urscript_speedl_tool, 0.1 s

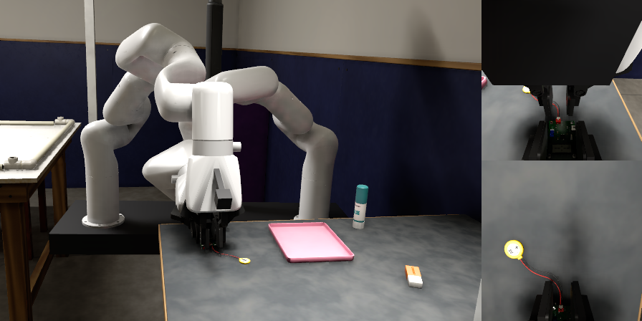R -38 343 810, 4 99 -15, -97 0 -25, 18. L -55 356 864, 23 37 -90, -97 0 -25, 29. Camera 381, 1 24 97, 100 -4 0

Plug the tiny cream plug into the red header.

speedl(in_tool([-0.005, 0.001, 0.005, 0.00, 0.00, 0.00]), a=5) # right
rq_move(203) # right
speedl(in_tool([0.000, 0.000, 0.000, 0.00, 0.00, 0.00]), a=5) # left
rq_move(254) # left
